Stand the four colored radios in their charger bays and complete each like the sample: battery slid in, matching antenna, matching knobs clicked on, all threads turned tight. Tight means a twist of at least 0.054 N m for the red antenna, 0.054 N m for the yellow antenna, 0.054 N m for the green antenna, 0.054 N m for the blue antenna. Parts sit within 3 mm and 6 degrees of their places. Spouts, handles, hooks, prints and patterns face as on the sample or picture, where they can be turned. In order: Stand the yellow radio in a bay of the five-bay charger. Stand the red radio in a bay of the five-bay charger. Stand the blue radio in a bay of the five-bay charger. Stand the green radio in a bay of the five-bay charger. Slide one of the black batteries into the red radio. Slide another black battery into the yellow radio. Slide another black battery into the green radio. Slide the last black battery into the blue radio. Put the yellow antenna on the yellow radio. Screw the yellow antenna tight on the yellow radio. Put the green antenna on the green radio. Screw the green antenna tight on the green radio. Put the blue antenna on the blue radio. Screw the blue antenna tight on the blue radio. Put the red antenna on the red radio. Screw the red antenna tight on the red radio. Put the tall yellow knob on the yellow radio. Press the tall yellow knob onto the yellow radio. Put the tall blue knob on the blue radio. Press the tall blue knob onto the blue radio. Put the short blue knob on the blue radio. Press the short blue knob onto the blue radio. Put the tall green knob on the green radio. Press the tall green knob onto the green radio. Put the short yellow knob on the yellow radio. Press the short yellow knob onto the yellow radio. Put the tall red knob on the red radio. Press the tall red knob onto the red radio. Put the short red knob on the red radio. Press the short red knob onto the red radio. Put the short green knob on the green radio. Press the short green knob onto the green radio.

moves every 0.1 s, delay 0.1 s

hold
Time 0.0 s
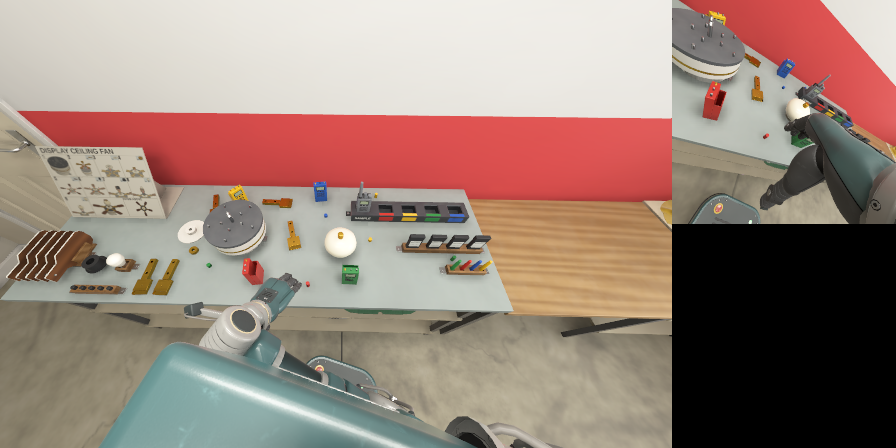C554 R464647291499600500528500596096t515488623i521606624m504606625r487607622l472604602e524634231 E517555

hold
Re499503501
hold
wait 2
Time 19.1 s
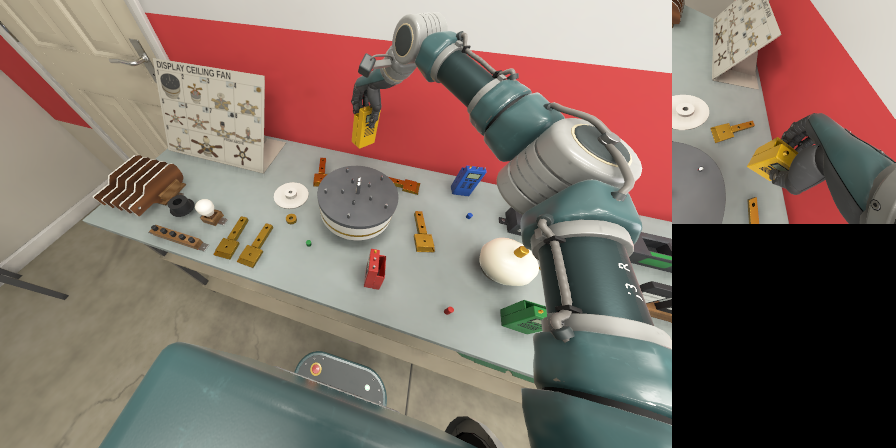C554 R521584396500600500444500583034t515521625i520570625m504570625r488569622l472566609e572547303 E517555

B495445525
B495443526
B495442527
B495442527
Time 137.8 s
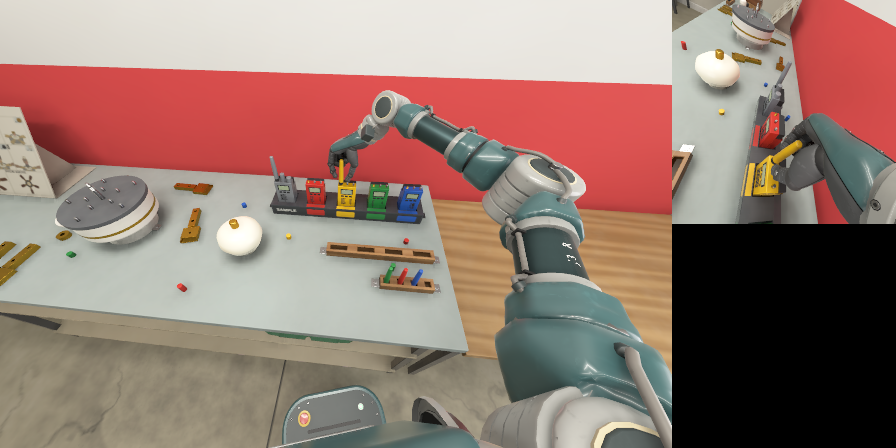C549 R505604385495599485406500534013t515527625i515567625m506543574r490540566l479539559e575560318 E491550

R498499497501464500500
R499499498500479500500
R500499498500492499500
hold
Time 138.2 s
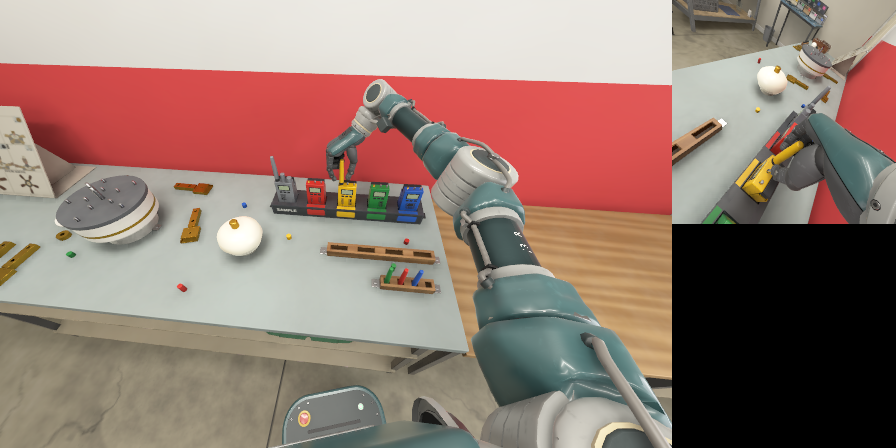C549 R504605384502599485401499486013t515527625i515567625m506543574r490540566l479539559e557560323 E491550

hold
hold
hold
hold
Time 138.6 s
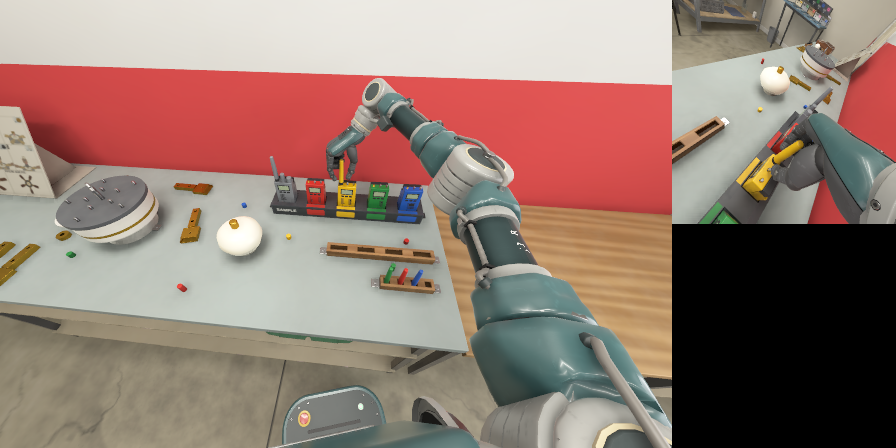C549 R505604384503599485401500483013t515527625i515567625m506543574r490540566l479539559e556559324 E491550

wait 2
R498499498t500506500i500495500
R497499498500501500500
Rt500505500i501495500
R499500498t500505500i501494500
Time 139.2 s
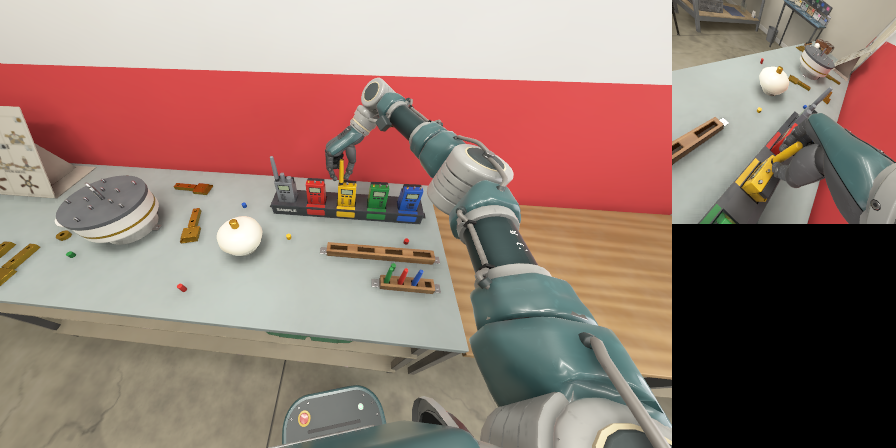C549 R504604384503599485401500484007t515531625i515563626m506544574r490540566l479539559e556559324 E491550

Rt500500499i501495500
R499500498500502500500t500499500i500494500
R499500499500508500500t500504499i500497499
R500500499501517500500t501511497i501493497m500500498r500500499l500500499e526502495
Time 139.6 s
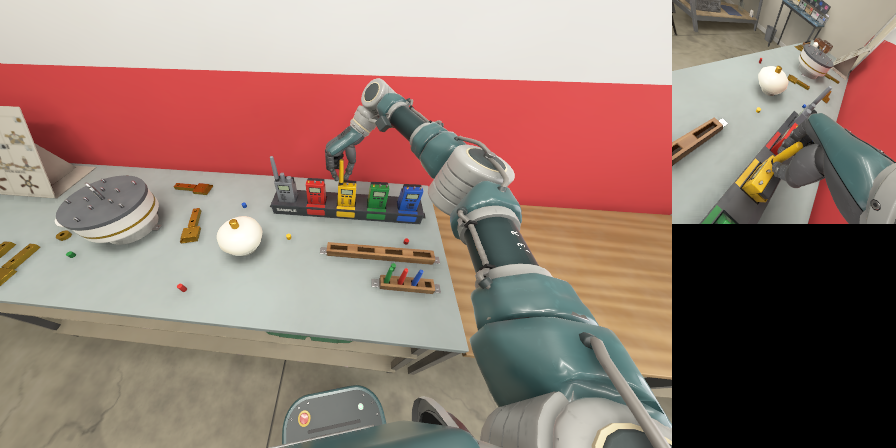C549 R504604384502599484401500486004t515531625i516557626m506544574r490540566l479539559e557560324 E491550

R501501499501528500500t501517495i502488495m500500497r500500497l501500497
R501501498500538500500t502517494i503485494m500500497
R501500498500543500500t502516495m500500497r500500497l501501497
R500500498500544501500m500500497r500500497
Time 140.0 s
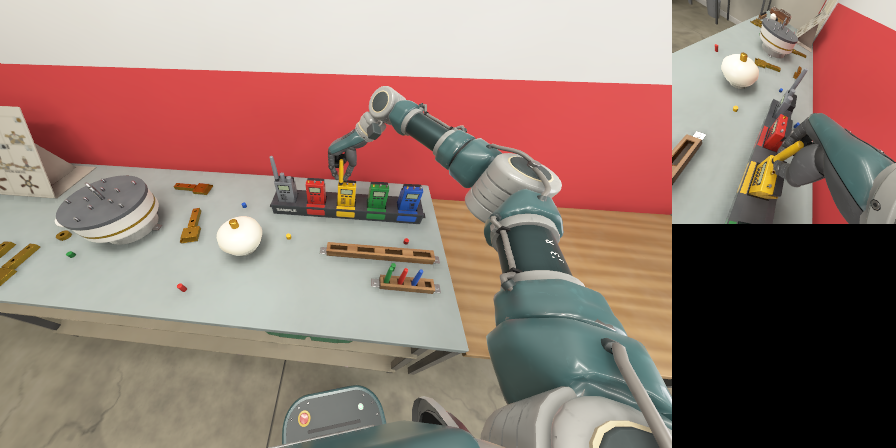C549 R504605385496599485405501530001t514534624i517557625m506544571r490540563l479539557e572561319 E491550

R500500498501543501500m500500497l500500498e530487486
R500500498501541500500t504515495m500500497r500500497l500500498
R499500498500540500500
R499500498500541501500i501486494m500500497r500501497l500501498
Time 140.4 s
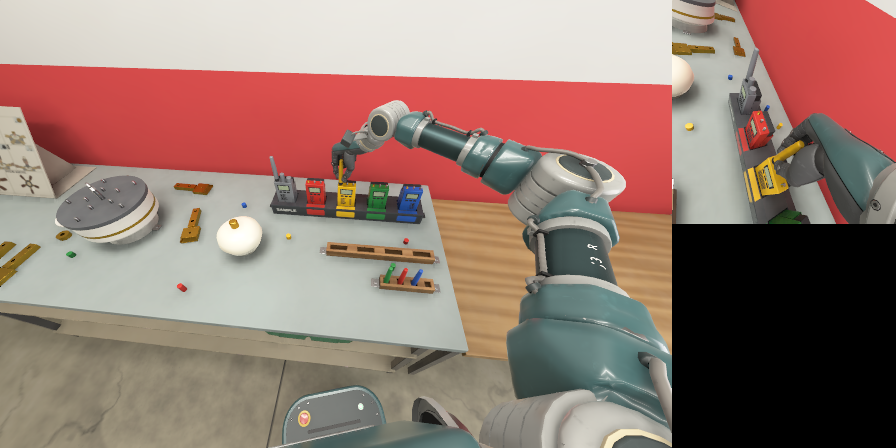C549 R504605385488599491439500579001t513535624i517557625m506544567r490540559l479540554e585556314 E491550

R499500498500541501500
R500500497500543500500t505515496m500500497l500501498
R499500497500548500500r499501499
R498500498500552500500
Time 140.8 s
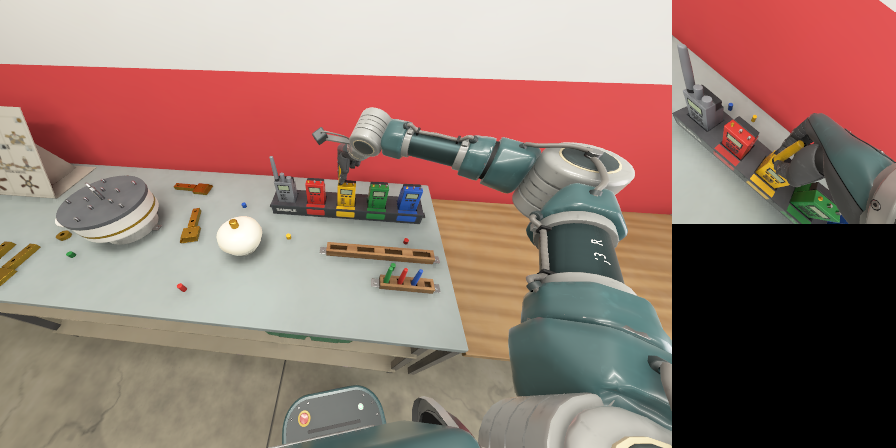C549 R504605384484599500496500600001t514535624i516557625m506544564r490541557l478541552e585553314 E491550

R498500498500554500500m500501499r499501499
R498500497499555500500
R498500497499555500500
R498500497499554499500e444505515
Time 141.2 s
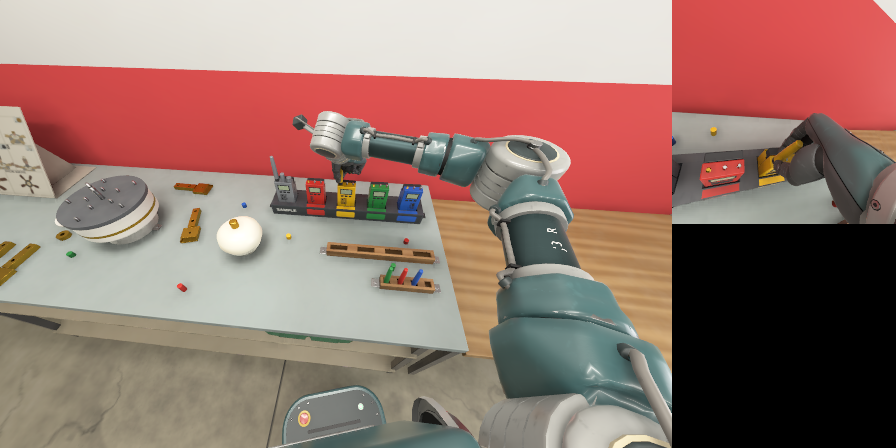C549 R504605384487599511567500574001t514535624i516557625m507545563r490542556l478542551e570553321 E491550

R497500496499554499500e444494511
R497500496499551500500
R497500497499544500500
R498500497499532500500
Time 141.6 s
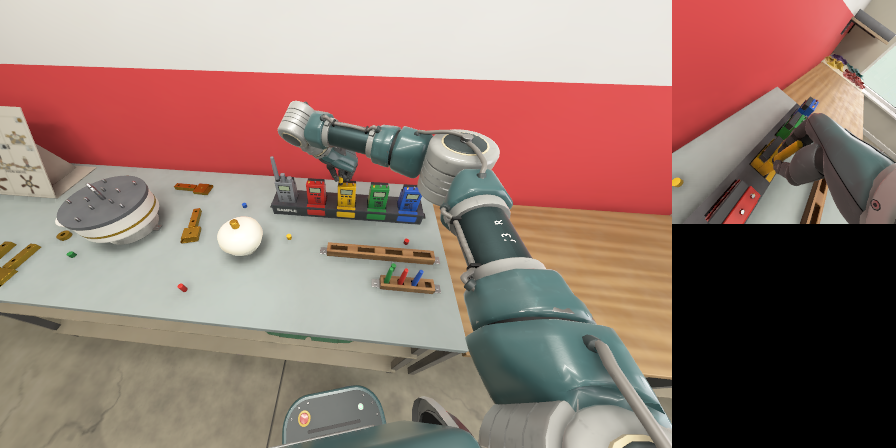C549 R505605384498599516600501509001t514535624i516557625m507545563r490542556l478542551e549554325 E491550

R498499497500516500500
R499499498500505499500
hold
hold
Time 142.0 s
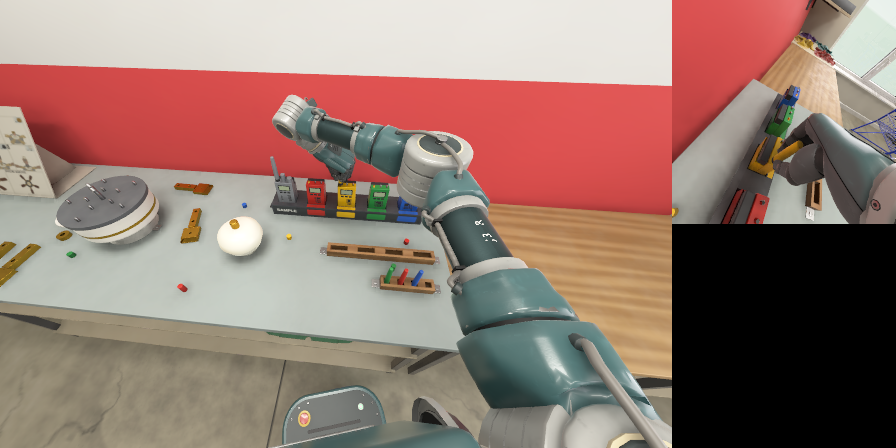C549 R505605384502599516599500487001t515535624i516557625m507545563r490542556l478542551e540554325 E491550

hold
R499499498500498500500t502509497i501491497e500493501
R499499499500494500500t500502500i500498500
R500499499500486500500t500499500i500501500
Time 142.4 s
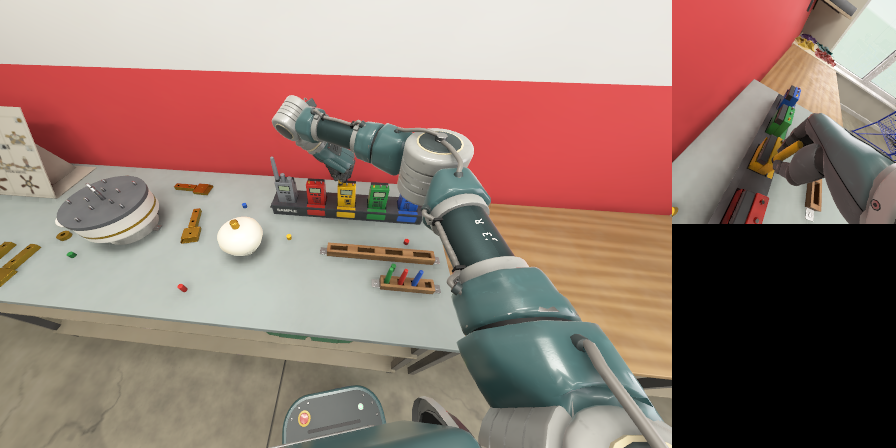C549 R504605384502599516599500488002t515534624i516557625m507545563r490542556l478542551e540553325 E491550

R500500499500476500500t500499500i500501500
R501500499500463500500t500498499i500501499e536484497
R501499500500454500500t500497500i500502500
R501499499500451500500t500494500i499507500m500499503r500499502l500499501
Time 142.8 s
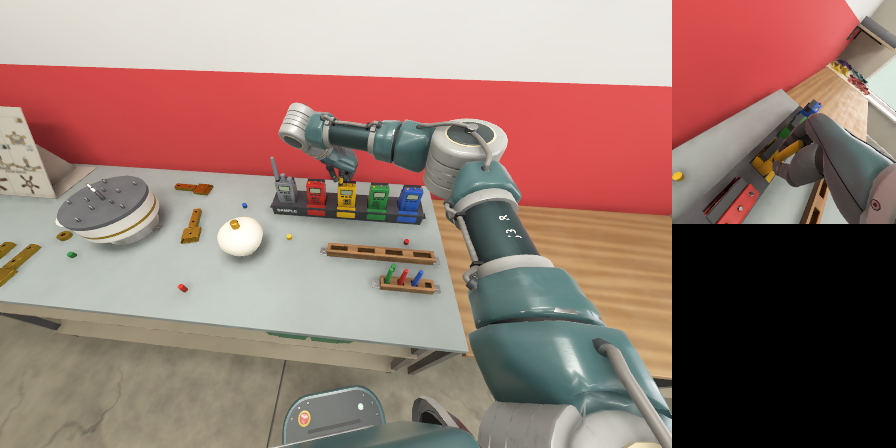C549 R505606384495599515595500531005t515532624i516560625m507545563r490542556l478542551e550550325 E491550

R500499499500450500500i499508500m500498504r500499504l501497503
R500499500500450500500i499505500m500497505l501498505
R500499501500450500500i500501500m500500506r500499506l500499503
R500499501500450500500l500500502e540501483
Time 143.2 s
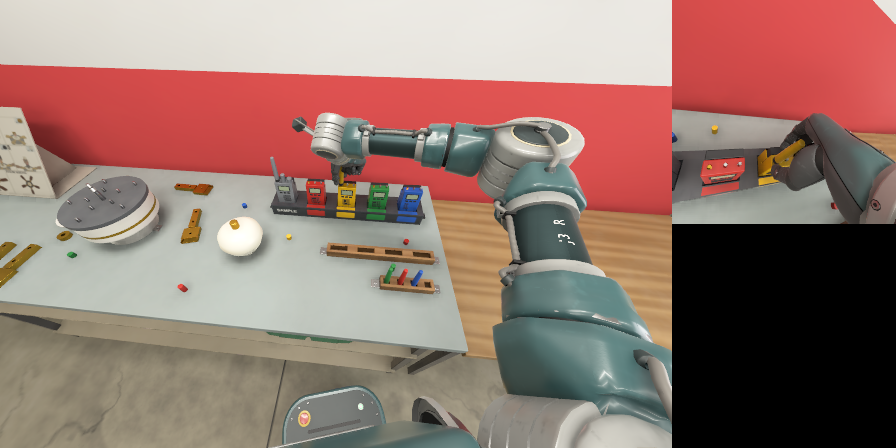C549 R504606384487599508550500587013t515527624i515568625m507542568r490541560l479539555e570547320 E491550

R499498501500451500500m500501504r500500504l500500502
R499498501500454500500r500500502
R499499501500457500500m499500503r500500502l501500502
R499499501500460501500m499501503l501500502
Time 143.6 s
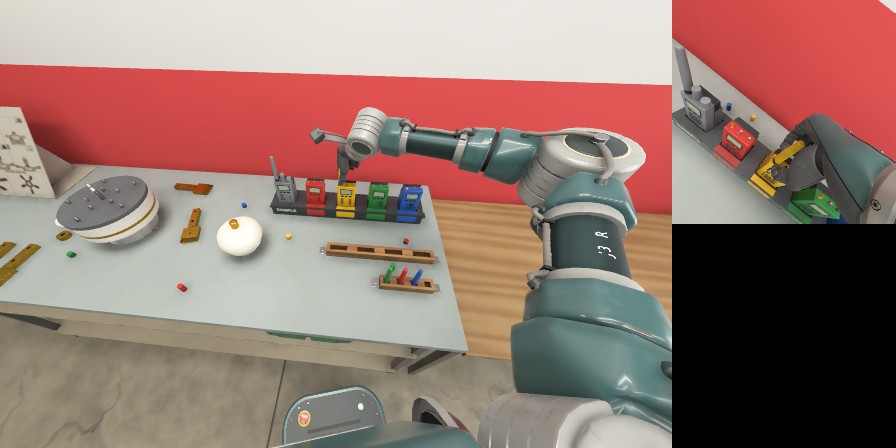C549 R504605384486599497482500598013t515527624i515567625m507543572r490540565l478539557e584548314 E491550

R499499501500462501500
R499499500500463500500m500501502
R498499500500462500500m500500501
R498500499500460500500m500500499e481527509
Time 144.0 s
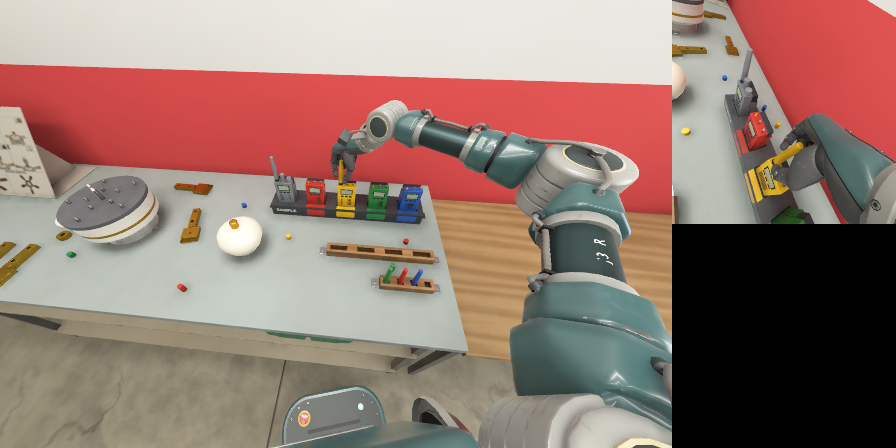C549 R504605385489599489433500574014t515527624i515567625m506544575r490540566l479539559e585552313 E491550

R498500499500457500500
R498501498500454500500
R497499498501453500500
R497499498501458500500
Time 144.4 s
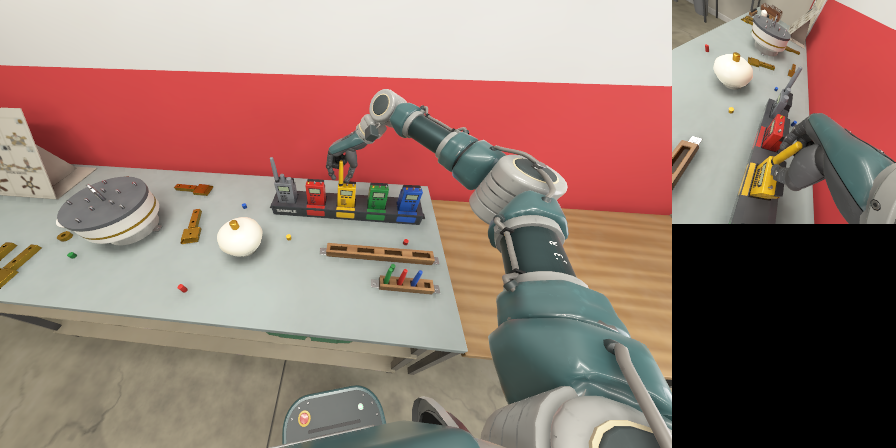C549 R504605385497599484402500521013t515527624i515567625m506544574r490540566l479539559e574561319 E491550

R498499498501469500500
R500499498500484499500
R501499498500495499500
hold
